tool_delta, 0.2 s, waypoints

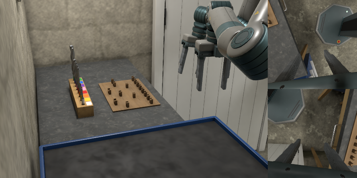R 252 509 1322, -19 98 -6, -94 -20 -28, 80. L 272 440 996, 0 100 1, 99 0 13, 78. Camera 1378, 0 41 91, 100 1 0

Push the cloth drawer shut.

R500498491503501499500 L499505499500500500500
